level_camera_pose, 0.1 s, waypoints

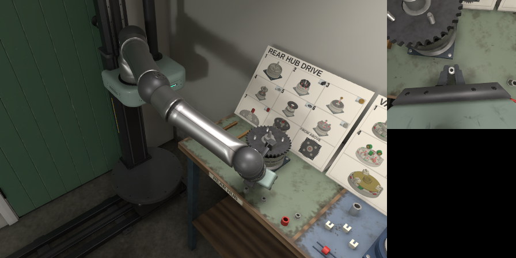R 225 735 611, 36 82 44, 77 0 -64, 13. Base. Camera 1559, 1 65 76, 100 -1 0
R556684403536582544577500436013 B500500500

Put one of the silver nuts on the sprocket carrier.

R557667404536582544577500436008
